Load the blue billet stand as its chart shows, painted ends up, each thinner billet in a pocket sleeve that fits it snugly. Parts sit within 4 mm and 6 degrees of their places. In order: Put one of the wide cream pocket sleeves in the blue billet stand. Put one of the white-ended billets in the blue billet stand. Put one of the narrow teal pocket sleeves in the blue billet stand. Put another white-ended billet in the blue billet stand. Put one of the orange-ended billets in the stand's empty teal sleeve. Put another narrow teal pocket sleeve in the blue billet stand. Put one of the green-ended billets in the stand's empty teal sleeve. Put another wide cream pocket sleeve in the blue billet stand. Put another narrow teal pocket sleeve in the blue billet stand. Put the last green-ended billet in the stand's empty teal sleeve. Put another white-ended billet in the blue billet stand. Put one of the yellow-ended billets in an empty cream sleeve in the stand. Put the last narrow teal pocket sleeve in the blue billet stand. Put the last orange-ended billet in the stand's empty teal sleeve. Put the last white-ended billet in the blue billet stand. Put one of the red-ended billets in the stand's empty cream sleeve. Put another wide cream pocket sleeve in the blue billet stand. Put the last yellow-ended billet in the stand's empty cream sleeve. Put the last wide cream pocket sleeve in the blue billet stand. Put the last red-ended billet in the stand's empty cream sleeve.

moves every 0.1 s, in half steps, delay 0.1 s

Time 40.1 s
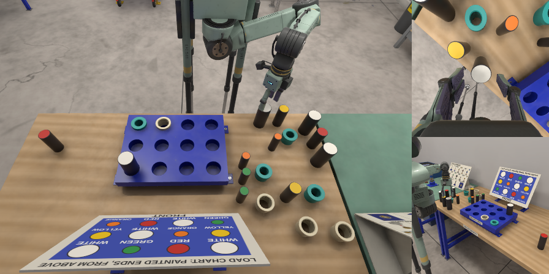C557 R563658392500600500431500427066e602617472

R499552499
R500544500
R500530500
R500516500
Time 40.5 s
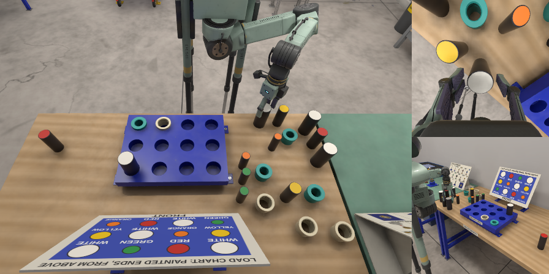C557 R563668392500600500431500427066e603621472

hold
hold
hold
R500500500500500500473
hold
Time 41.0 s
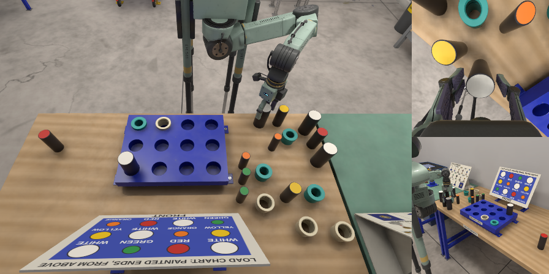C557 R563669392500600500431500427066e603622472

hold
hold
hold
hold
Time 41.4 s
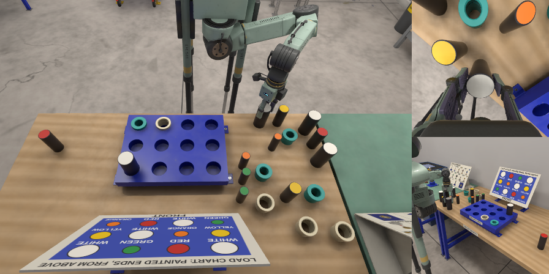C557 R563669392500600500431500427049e603622472

hold
hold
hold
hold
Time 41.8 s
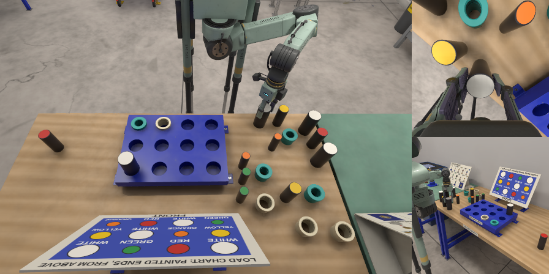C557 R563669392500600500431500427049e603622472

R500486500
R499462499e494476500
R486436494e490460490
R466422488500502500500e488450470
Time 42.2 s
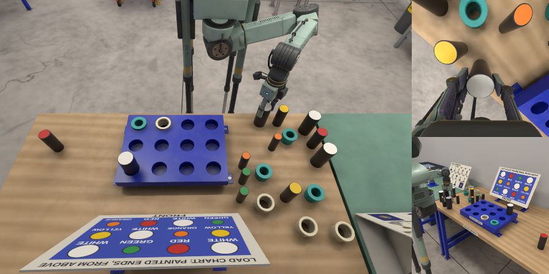C557 R562664392500600500431500427049e602618471

R442418478500506500500e487448449
R426432469499510499500e485452433
R409448463497512500500e480452422
R402464462499514501500e476456415
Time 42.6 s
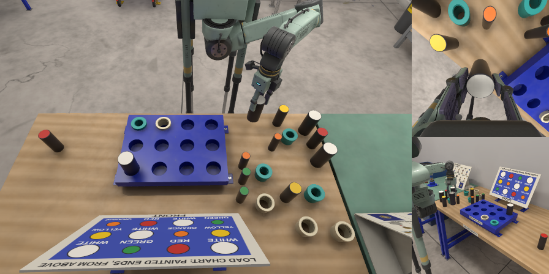C557 R548652386500600500427500431049e599609458

R399472462500514500500e476466409
R403476463500516500500e478494394
R399478462499518501500
R403480460499518501500
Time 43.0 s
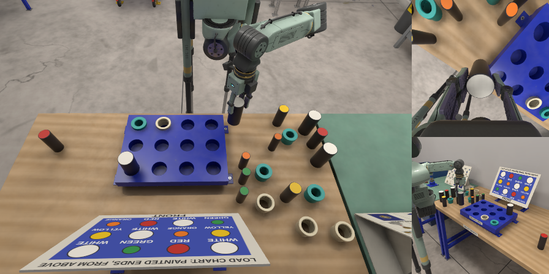C557 R527649378500600500420500440049e593605437

R400480463500518500500e455502390
R402478462500518500500e449510390
R402480462499518501500e441498404
R403480463499518501500e433480423
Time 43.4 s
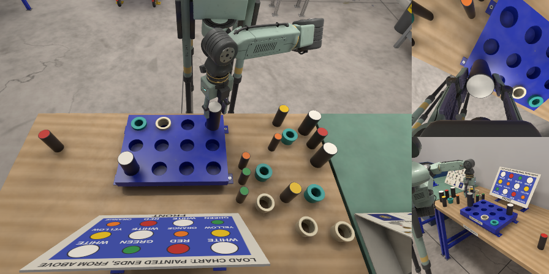C557 R506647370500600501413501451049e582605416

R402478465499518501500e428496417
R399478462499518501500e422512411
R402484462499516501500e418510421
R400488460499514501500e413498434
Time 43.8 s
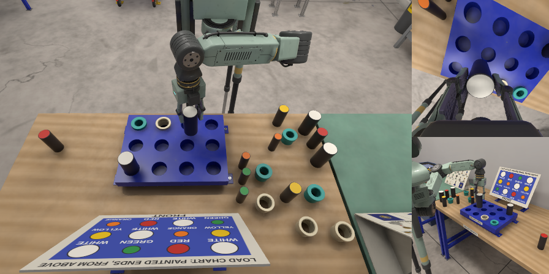C557 R486645363500600500407500462049e566605398

R403494463499514501500e415494446
R409504466497512500500e420498455
R430514473499508499500e437504466
R452520482500504500500e461510477
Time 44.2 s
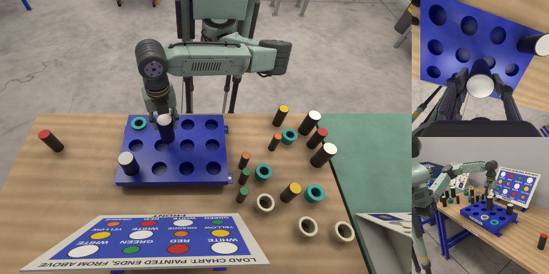C557 R467648356501600500405501470049e549606388

R482516493e487510490
R496504499e499502499
Re503498503
hold
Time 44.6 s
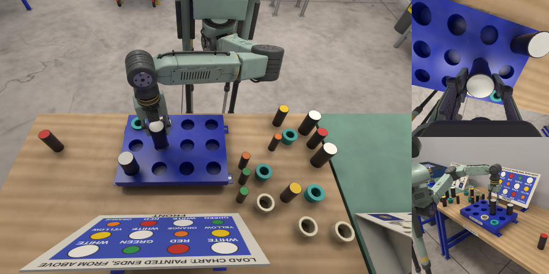C557 R464651354500600500404500471049e547607387

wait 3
R503488503
hold
hold
R500486503
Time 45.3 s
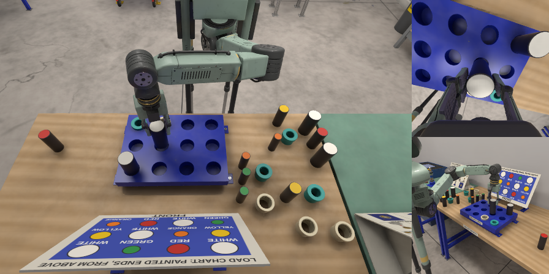C557 R465651355500600500404500471049e547607387

hold
R499488501
R499494501
R497500500497500500500
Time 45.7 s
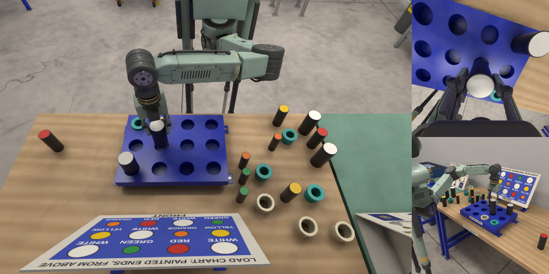C557 R465651355500600500404500471049e547607387

R499504501
R499504501
R501504501
R501508501
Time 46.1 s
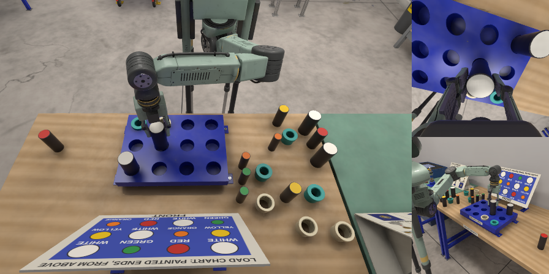C557 R464654355500600499404500471049e548609386

R501518501e504508499
R500526503e506510497
R501520501e503508497
R501506501e501504499
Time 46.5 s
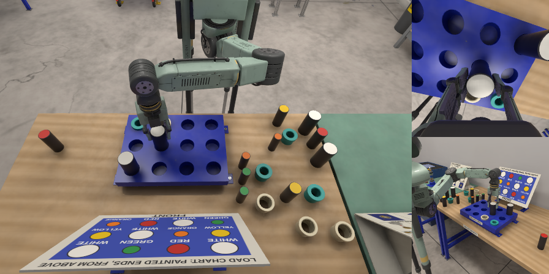C557 R464661355500600499404500471049e549611385

hold
R500490503
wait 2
R499500501500500500514
R499498501500500500513
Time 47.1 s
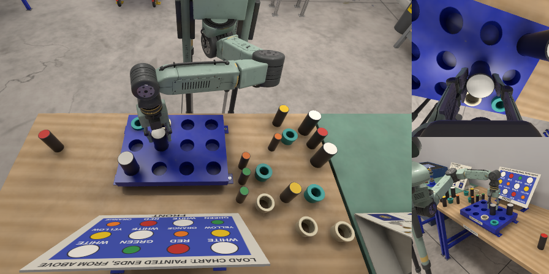C557 R464662355500600499404500471049e549612385

R500496503
R500494500
R501476499e497484506
R501456499e494476508
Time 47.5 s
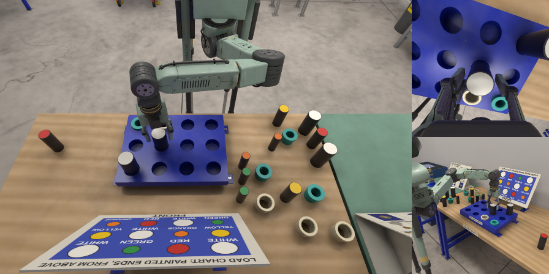C557 R464660355500600499404500471062e548611386

R507448493e496476510
R516452482
R536468457
R555486439
